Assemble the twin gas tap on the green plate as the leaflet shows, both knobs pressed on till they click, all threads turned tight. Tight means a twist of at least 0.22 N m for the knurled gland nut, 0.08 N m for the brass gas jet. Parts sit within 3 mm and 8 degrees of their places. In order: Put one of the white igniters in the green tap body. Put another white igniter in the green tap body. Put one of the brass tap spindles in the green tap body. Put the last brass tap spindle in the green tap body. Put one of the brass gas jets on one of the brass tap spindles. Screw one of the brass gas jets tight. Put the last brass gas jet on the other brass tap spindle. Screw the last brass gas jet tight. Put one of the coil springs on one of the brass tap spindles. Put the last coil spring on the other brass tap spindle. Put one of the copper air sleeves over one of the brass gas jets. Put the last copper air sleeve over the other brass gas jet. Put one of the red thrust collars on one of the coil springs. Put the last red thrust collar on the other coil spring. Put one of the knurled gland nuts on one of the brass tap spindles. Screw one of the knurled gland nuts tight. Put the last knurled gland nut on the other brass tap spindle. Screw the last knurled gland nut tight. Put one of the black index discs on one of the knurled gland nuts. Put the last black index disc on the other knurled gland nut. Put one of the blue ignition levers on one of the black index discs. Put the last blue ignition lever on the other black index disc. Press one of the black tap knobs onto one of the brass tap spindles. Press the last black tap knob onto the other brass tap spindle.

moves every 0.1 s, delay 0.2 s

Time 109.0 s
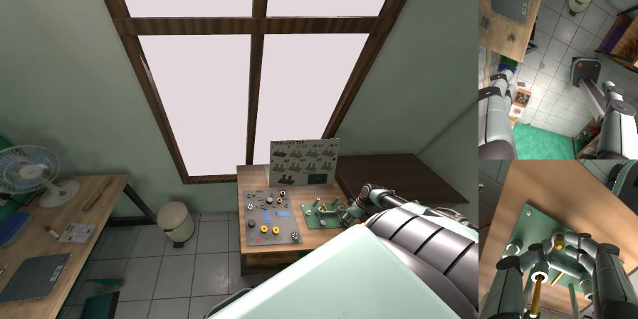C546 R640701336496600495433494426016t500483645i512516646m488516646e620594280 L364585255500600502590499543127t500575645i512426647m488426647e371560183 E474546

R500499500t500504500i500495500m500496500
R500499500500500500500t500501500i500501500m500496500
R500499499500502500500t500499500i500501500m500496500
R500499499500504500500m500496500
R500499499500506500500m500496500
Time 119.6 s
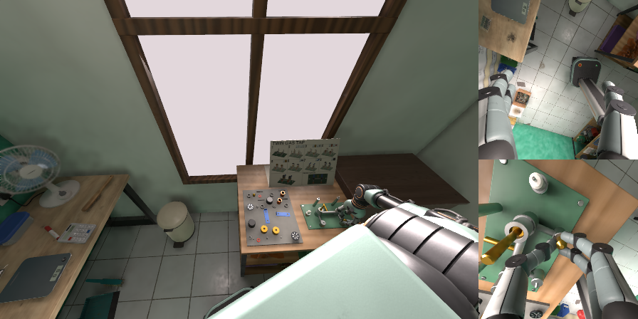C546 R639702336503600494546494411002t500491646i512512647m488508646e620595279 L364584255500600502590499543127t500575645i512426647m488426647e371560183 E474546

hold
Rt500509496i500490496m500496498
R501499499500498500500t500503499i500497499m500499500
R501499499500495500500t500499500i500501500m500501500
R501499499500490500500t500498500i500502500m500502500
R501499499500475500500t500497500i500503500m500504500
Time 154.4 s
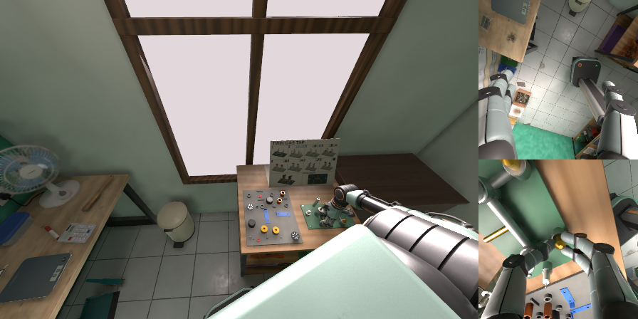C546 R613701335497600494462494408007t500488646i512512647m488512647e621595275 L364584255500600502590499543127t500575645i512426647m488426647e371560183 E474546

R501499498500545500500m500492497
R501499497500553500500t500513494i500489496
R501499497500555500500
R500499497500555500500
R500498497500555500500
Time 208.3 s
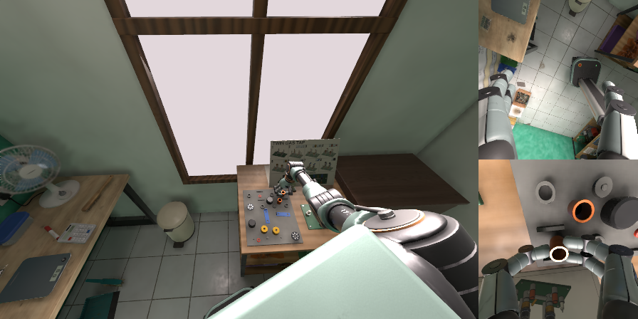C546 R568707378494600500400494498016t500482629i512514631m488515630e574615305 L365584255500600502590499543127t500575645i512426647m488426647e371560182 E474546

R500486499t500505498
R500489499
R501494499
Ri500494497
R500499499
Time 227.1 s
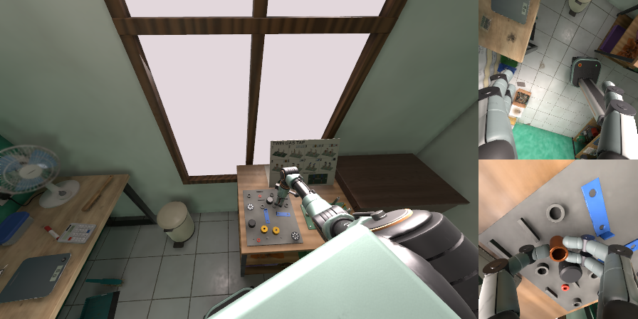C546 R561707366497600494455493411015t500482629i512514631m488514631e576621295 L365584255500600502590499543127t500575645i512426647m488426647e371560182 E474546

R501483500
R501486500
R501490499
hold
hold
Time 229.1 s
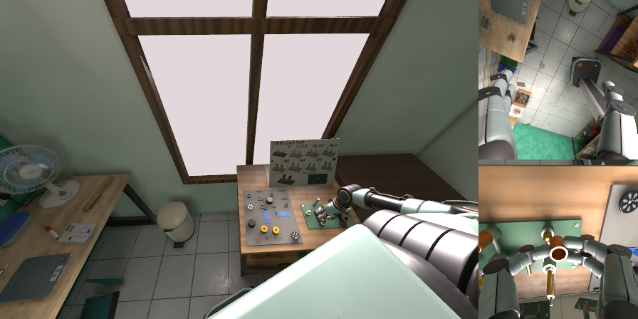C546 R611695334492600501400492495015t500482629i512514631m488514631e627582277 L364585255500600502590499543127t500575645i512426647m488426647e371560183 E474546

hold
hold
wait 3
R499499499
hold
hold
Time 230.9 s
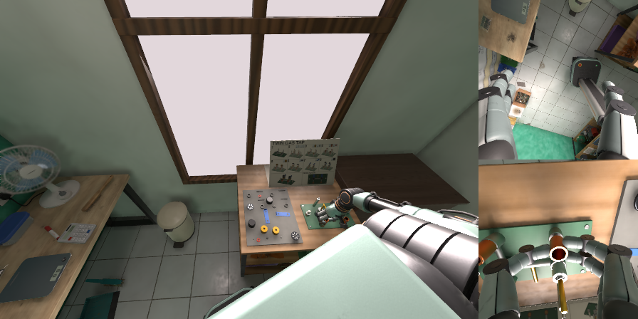C546 R612700334491600500401491496015t500482629i512514631m488514631e624589274 L364585255500600501590499543127t500575645i512426647m488426647e371560183 E474546

R501502499
R500505499
R500505499
R500503499t500506498i500494497m500493496
hold
hold
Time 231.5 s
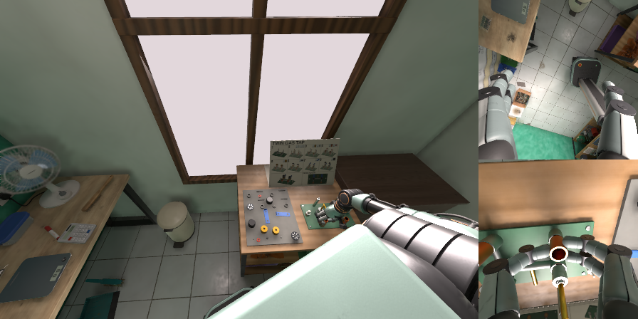C546 R612702334491600501401491496015t500482629i512514631m488514631e623592273 L364585255500600502590499543127t500575645i512426647m488426647e371561183 E474546

Rt500504498i500496498m500495497
Rt500502499i500499499m500498499
Rt500499500i500501500m500501500
Rt500498500i500502500m500502500
Rt500496500i500504500m500504500
Rt500495500i500505500m500505500
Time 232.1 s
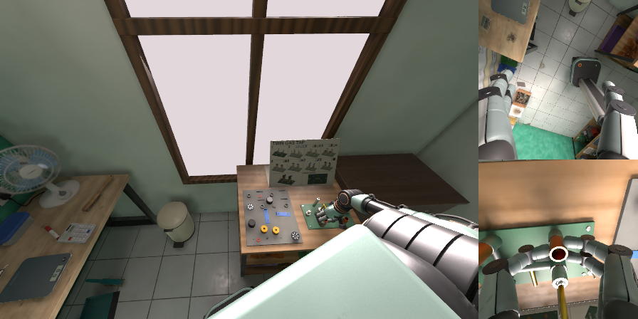C546 R612702334491600501401491496018t500480630i512515631m488515631e623592273 L364585255500600502590499543127t500575645i512426647m488426647e371561183 E474546

Rt500494500i500508500m500508500
Rt500497500
Rt500499500
Rm500501499
Rm500500499
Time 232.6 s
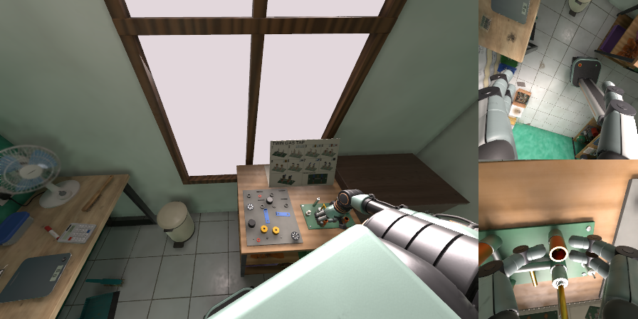C546 R612702334491600501401491496031t500475630i512523631m488524631e623592273 L364585255500600502590499543127t500575645i512426647m488426647e371561183 E474546

hold
R501498499t500506500i500495500m500495500
R501490499t500503499i500498499m500498499
R499481499500499500500t500503500i500496500m500497500
R493480498500494500500t500500499i500498499
R484483496500488500500t500502499i500497499m500497499
R467488492500480500500t500499500i500499500m500499500
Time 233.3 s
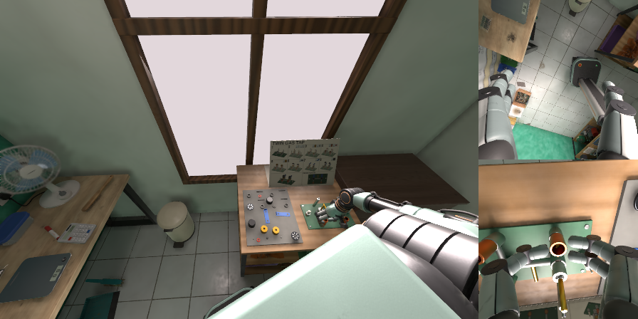C546 R612697334491600500401491494025t500478629i512520631m488520630e626584276 L364585255500600502590499543127t500575645i512426647m488426647e371561183 E474546

R451493487500474500500t500502499i500497499m500498499
R443498486500470500500t500501501i500500501m500500501
R439501486500467500500t500502500i500499500m500499500
R440504486500466500500t500499501i500501501m500501501
R439507486500465500500t500500501m500500501
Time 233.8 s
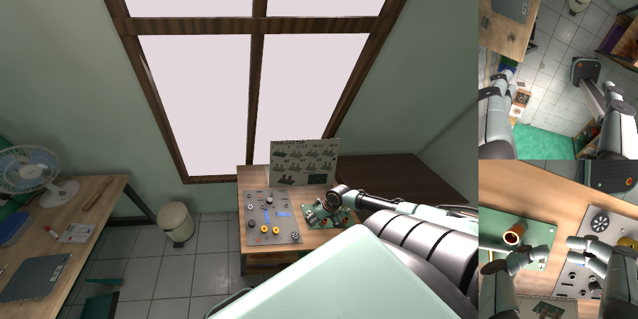C546 R589693328492600497413492451021t500480629i512518630m488519630e623593271 L365584255500600501590499543127t500575645i512426647m488426647e371560183 E474546

R438509486500465500500
R440509486501467499500t500501500
R438511485501467499500
R439511485500469500500
R444510487500474500500
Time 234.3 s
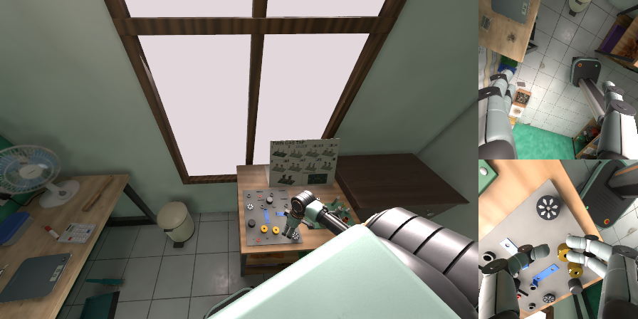C546 R555698321496600493461493408021t500480630i512518631m488519631e592624256 L364585255500600501590499543127t500575645i512426647m488426647e371561183 E474546

R451510488500478500500
R462507490500483500500
R475505493501490500500
R489502497501496500500
R499500499500499500500
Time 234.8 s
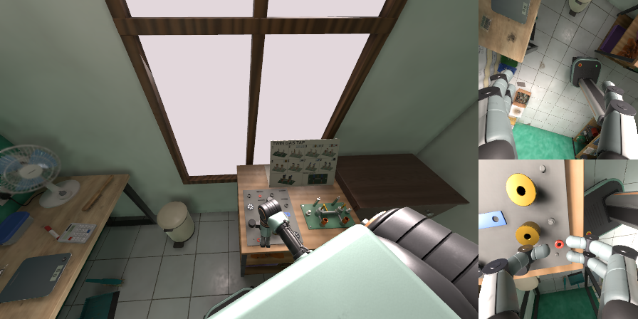C546 R531703315500600492500492400021t500480630i512518631m488519631e566632249 L365585255500600502590499543127t500575645i512426647m488426647e372560183 E474546

hold
hold
hold
hold
R501500500
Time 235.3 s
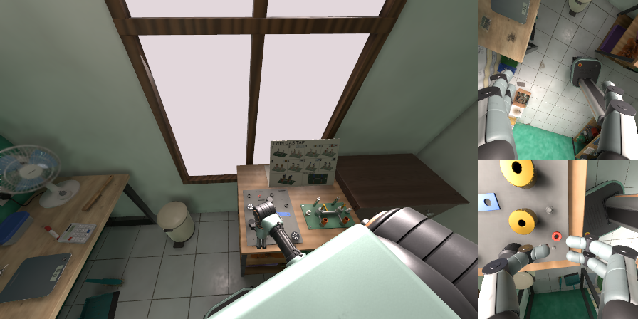C546 R527703315500600493504493400021t500480630i512518631m488519631e561632248 L365585255500600502590499543127t500575645i512426647m488426647e371560183 E474546

R502500500
hold
hold
hold
hold
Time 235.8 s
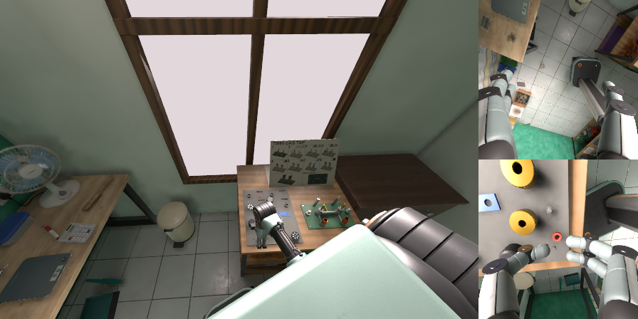C546 R527704315500600493504493400021t500480630i512518631m488519631e562632248 L365585255500600502590499543127t500575645i512426647m488426647e371560183 E474546

R501507499
R501514499
R501517500
R501518500
R501513500
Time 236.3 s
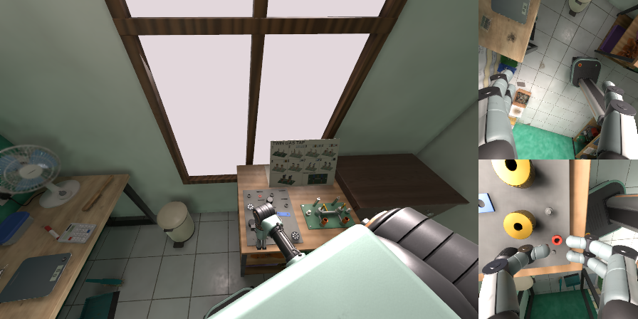C546 R527708315500600493504493400021t500480630i512518631m488519631e562632249 L365585255500600502590499543127t500575645i512426647m488426647e371560183 E474546

R501507499
R501503499
Rm500500499
Rt500504500i500495499m500495499
Ri500495500m500494500
Rt500504500i500495500m500495500
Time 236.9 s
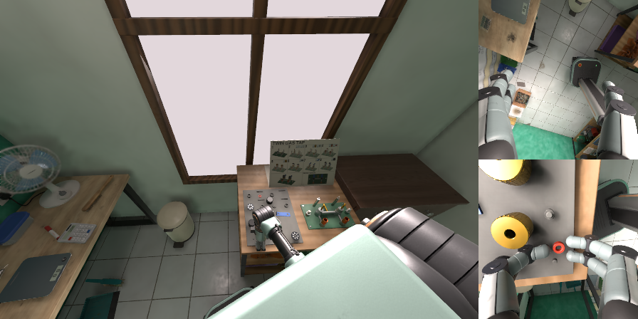C546 R527713315500600493504493400020t500481629i512518631m488518631e561633250 L365585255500600502590499543127t500575645i512426647m488426647e371560183 E474546

Rt500503500i500495500m500495500
Rt500503501i500495500m500495500
Ri500495500m500495500
Rt500501501i500495500m500495500
Rt500498500i500500499m500494500
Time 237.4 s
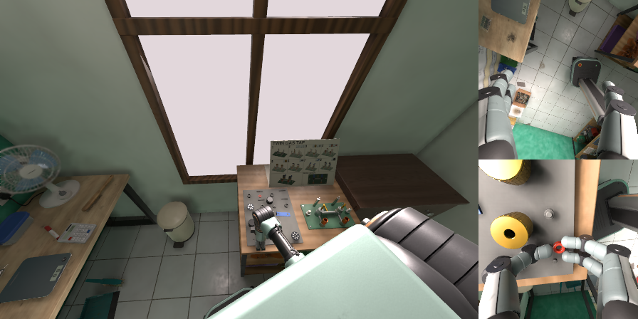C546 R527713315500600493504493400008t500486629i512511631m488511631e561633250 L365585255500600502590499543127t500575645i512426647m488426647e371560183 E474546

Rt500501499i500499499m500499499
Rt500503498i500497498m500498498
Rt500504498
R501498500m500497498
R501495500
R501490500
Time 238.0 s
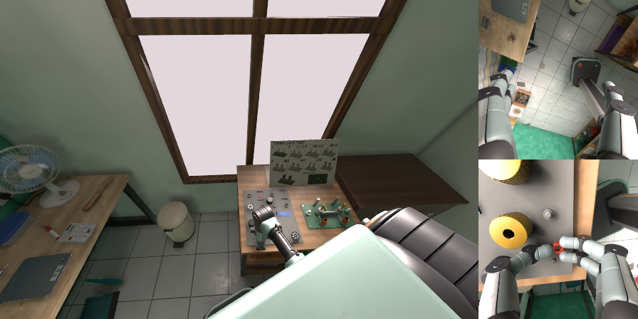C546 R527713314500600493504493400007t500485629i512510631m488509631e561633250 L365585255500600502590499543127t500575645i512426647m488426647e371560183 E474546

R502487500
R501484500
R501483499
R501486500
R501490500
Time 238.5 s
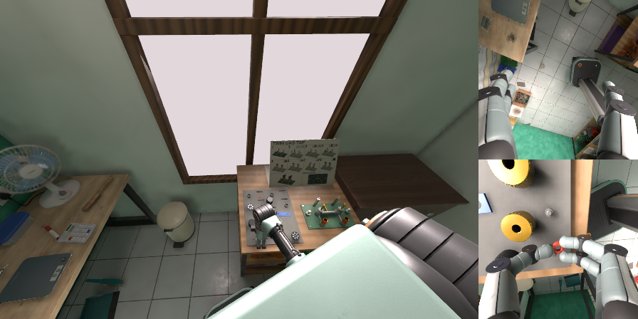C546 R527707315500600493504493400007t500485629i512510631m488509631e562632249 L365585255500600502590499543127t500575645i512426647m488426647e371560183 E474546

hold
hold
hold
R513495503500505500500
R527490508500511500500
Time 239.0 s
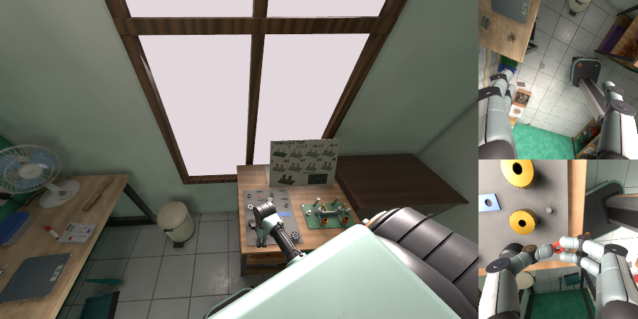C546 R527703315500600493504493400007t500485629i512510631m488509631e562632248 L365585255500600502590499543127t500575645i512426647m488426647e371560183 E474546

R542487513501516500500
R553485516500520500500
R558484517500522500500
R560484518500523500500
R558486517500523500500
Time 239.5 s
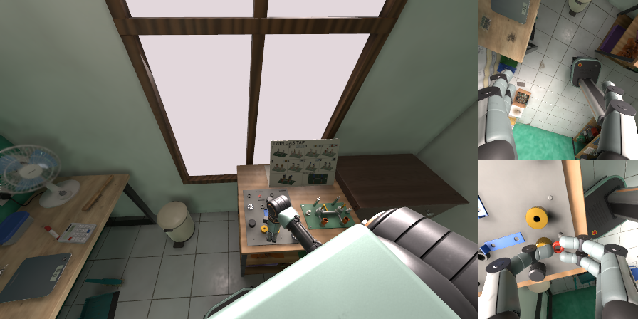C546 R544698320499600493481493402007t500485629i512510631m488509631e582629254 L365585255500600502590499543127t500575645i512426647m488426647e372560183 E474546

R560486518500524500500
R559486518500525500500
R560487518500525500500
R561489518500524500500t500503499i500496497
R561489518500524500500i500497498
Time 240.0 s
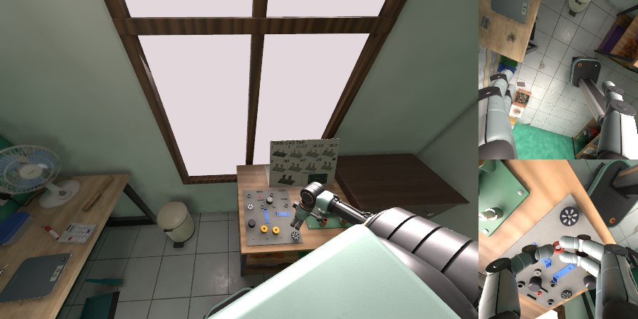C546 R579690331496600495436494423007t500485629i512510631m488509631e621596273 L365585255500600502590499543127t500575645i512426647m488426647e371560183 E474546

R561490518500524500500
R560491518500523500500
R560493519500522500500
R560494518500521500500
R556497516500518500500
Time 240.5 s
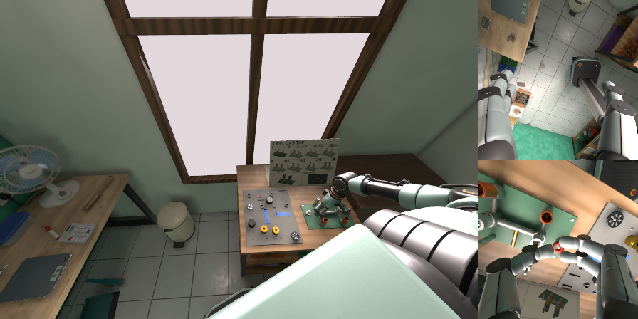C546 R608685340495600496411493454007t500485629i512510631m488509631e627575284 L364584255500600502590499543127t500575645i512426647m488426647e371560182 E474546

R549499514500514499500
R536501509500510499500
R524501506500506499500
R512501503500503499500
R503500500
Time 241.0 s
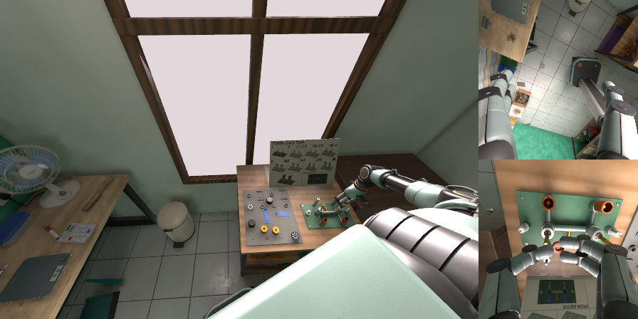C546 R636684349493600498402493484007t500485629i512510631m488509631e624582285 L364584255500600502590499543127t500575645i512426647m488426647e371560183 E474546

hold
hold
hold
hold
R499499499
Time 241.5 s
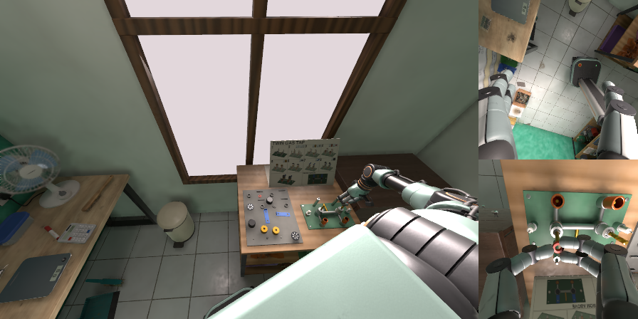C546 R639684350494600498401494487007t500485629i512510631m488509631e623585286 L365584255500600502590499543127t500575645i512426647m488426647e371560183 E474546

hold
hold
hold
R500501498500500501500
R500504499
R500505499500500501500
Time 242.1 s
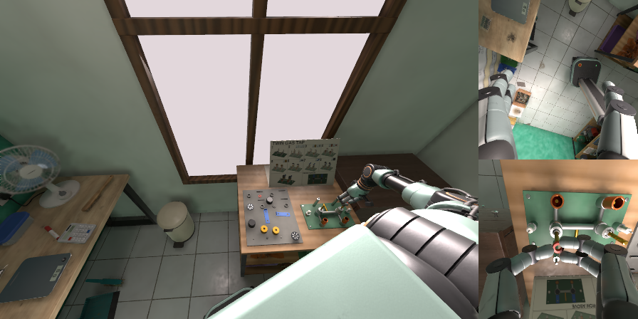C546 R639685350494600498401493487007t500485629i512510631m488509631e623585286 L365584255500600502590499543127t500575645i512426647m488426647e371560183 E474546

R500504499
R500504499
R500505499
hold
hold
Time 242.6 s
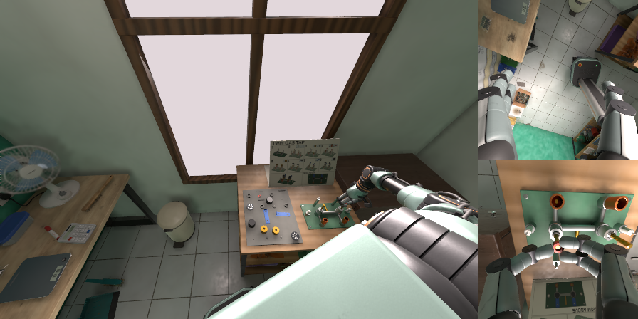C546 R639688350493600497401492487007t500485629i512510631m488509631e620589286 L364584255500600502590499543127t500575645i512426647m488426647e371560182 E474546

R500499499
hold
R500500499
R501505499
R501510499
R500514499
R499516499
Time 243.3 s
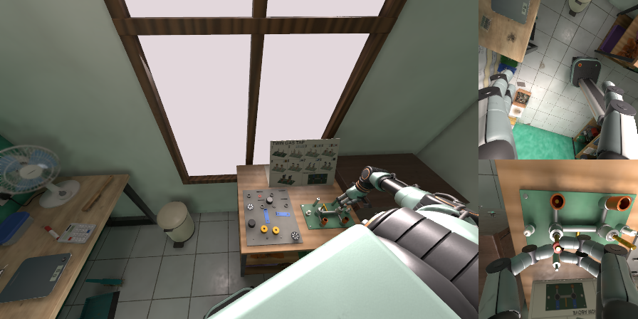C546 R639690350493600498401492487007t500485629i512510631m488509631e618592287 L364584255500600502590499543127t500575645i512426647m488426647e371560183 E474546

R499513499
R500508499
R500503499
R500500499
hold
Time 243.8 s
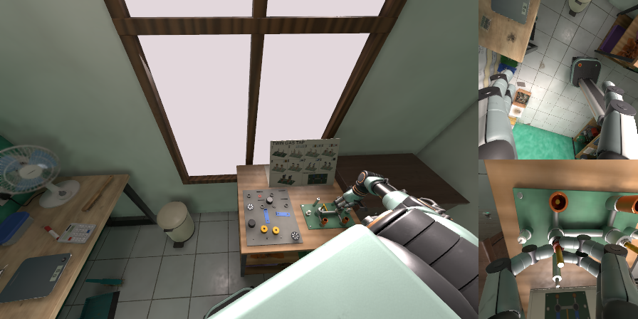C546 R639696350493600497401492487007t500485629i512509631m488509631e614597289 L365584255500600502590499543127t500575645i512426647m488426647e371560182 E474546

hold
hold
Rt500502499i500500499m500500499
Rt500498500i500505500m500506500
Rt500495501i500508500m500509500
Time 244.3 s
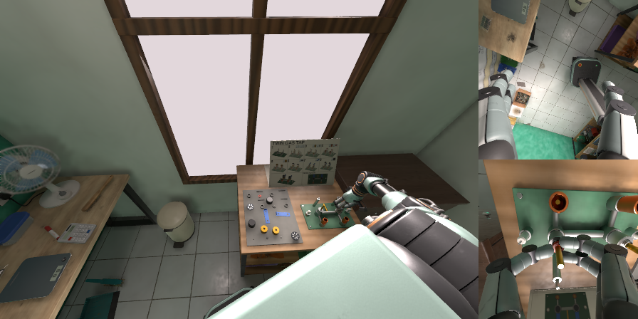C546 R639697350493600498401493487007t500485629i512509631m488509631e613598289 L365584255500600502590499543127t500575645i512426647m488426647e371560182 E474546

Rt500494501i500509500m500509500
Rt500496500i500506500
hold
Rm500501500
R500497499
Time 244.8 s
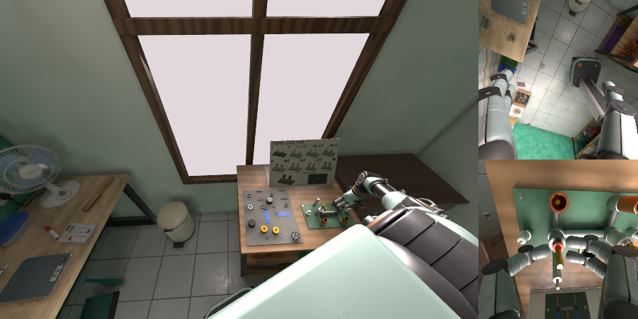C546 R639697350493600498401493487021t500480629i512519630m488519631e613598289 L365584255500600502590499543127t500575645i512426647m488426647e371560182 E474546

R501487500
R501474500t500499500i500501500m500501500
R498467499
R492465500501501500500
R474470505501502501500
R456481510500502501500
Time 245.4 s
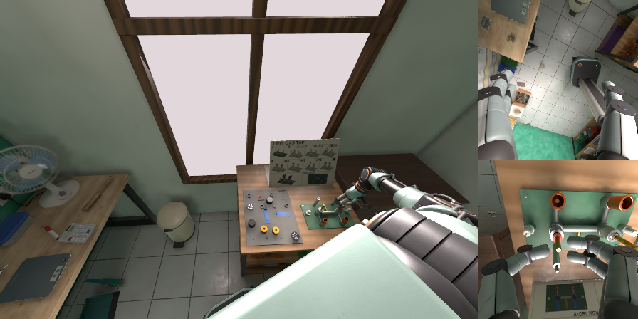C546 R638686350493600498401493487023t500479629i512519630m488519631e623583286 L364584255500600502590499543127t500575645i512426647m488426647e371560182 E474546

R446492513499503501500
R442500514500503501500
R440507515500503500500
R441511514500503500500
R441514514501504500500
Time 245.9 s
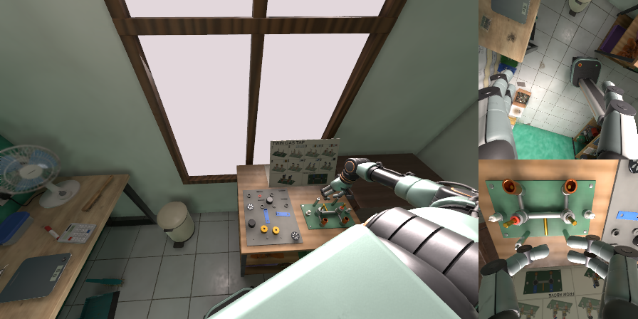C546 R613680357493600498401493492023t500479629i512520630m488520631e621589286 L365585255500600501590499543127t500575645i512426647m488426647e371560182 E474546

R443515514501503500500
R443516514500503500500
R441518515500503500500
R442519514501503500500
R444519513501503500500
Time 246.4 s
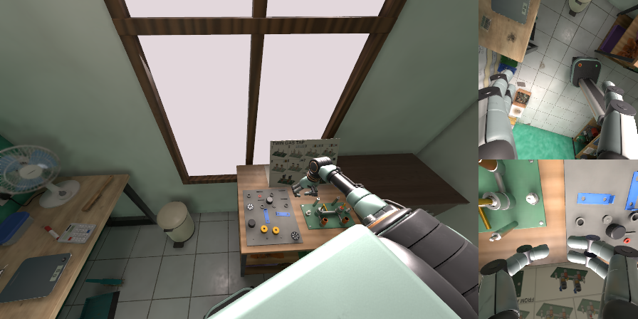C546 R583687364493600499400493498023t500479629i512520630m488520631e603609289 L365584255500600502590499543127t500575645i512426647m488426647e371560183 E474546

R443520513501503500500
R444519514501503500500
R447517513
R452514511500502500500
R465509508
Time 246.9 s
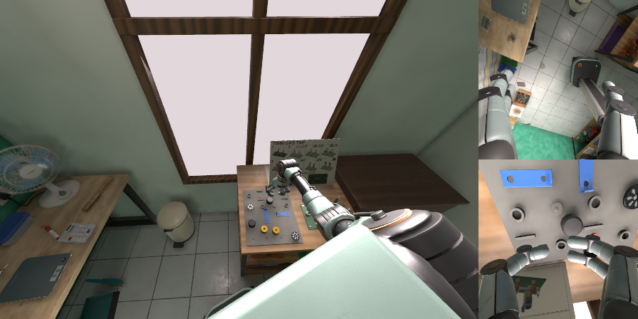C546 R549700373493600500400493504023t500479629i512520630m488520631e568621299 L365584255500600502590499543127t500575645i512426647m488426647e371560182 E474546

R476505506501501500500
R489501502
R497499500
hold
hold
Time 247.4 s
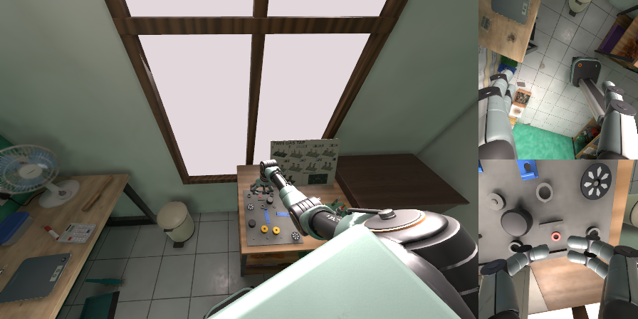C546 R534703377493600501400493506023t500479629i512520630m488520631e557619303 L365585255500600502590499543127t500575645i512426647m488426647e372560182 E474546

hold
hold
R502500500
hold
R502499499
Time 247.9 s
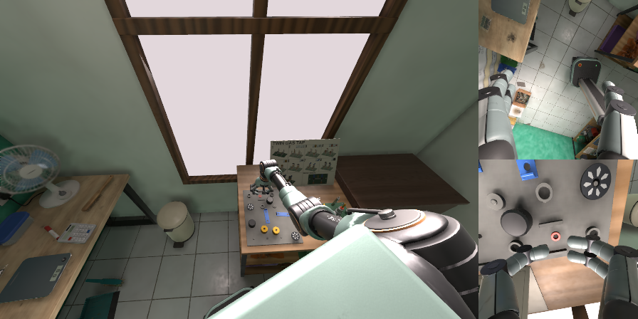C546 R534703377493600501400493506023t500479629i512520630m488520631e557619303 L365585255500600502590499543127t500575645i512426647m488426647e371560182 E474546

R502499499
hold
hold
R500506499
R500513498
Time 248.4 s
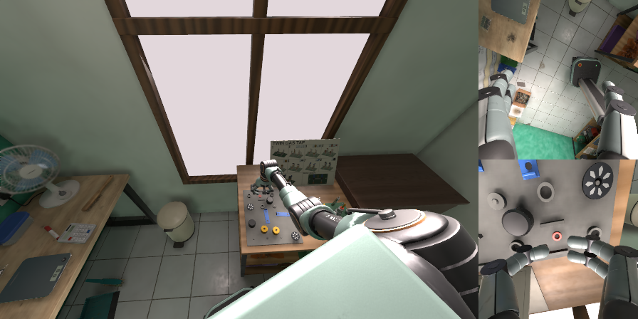C546 R535704377493600501400493506023t500479629i512520630m488520631e557619303 L365584255500600502590499543127t500575645i512426647m488426647e371560182 E474546

R500517498
R501517500
R501513499
R500507499
hold
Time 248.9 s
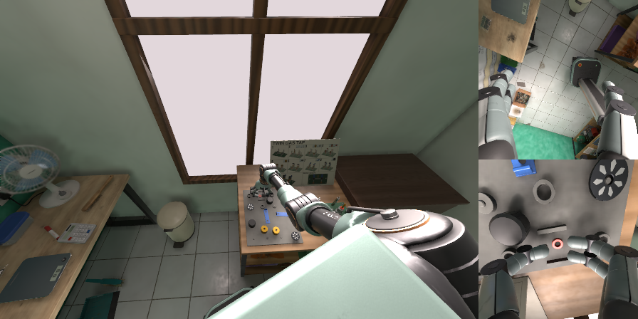C546 R535712377493600500400493506023t500479629i512520630m488520631e553616307 L365584255500600502590499543127t500575645i512426647m488426647e371560182 E474546

hold
Rt500504501i500496500m500496500
Rt500505501i500495500m500495500
Rm500495500
Rt500504500i500495500m500495500
